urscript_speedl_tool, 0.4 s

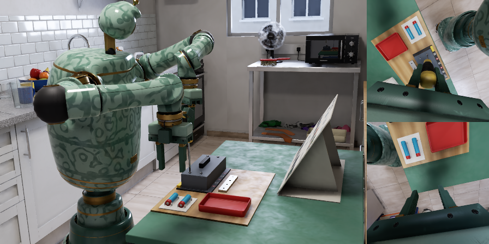R -43 391 1094, 1 100 1, 92 0 -38, 50. L 4 339 1349, -3 100 -3, -46 1 89, 29. Base. Camera 568, -1 24 97, 100 3 0

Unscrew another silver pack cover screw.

speedl(in_tool([0.000, 0.000, 0.000, 0.00, 0.00, 0.00]), a=5) # right
rq_move(139) # right
speedl(in_tool([0.000, -0.002, 0.000, 0.07, -0.02, -2.00]), a=5) # left
rq_move(211) # left
set_base([0.000, 0.000, 0.000])
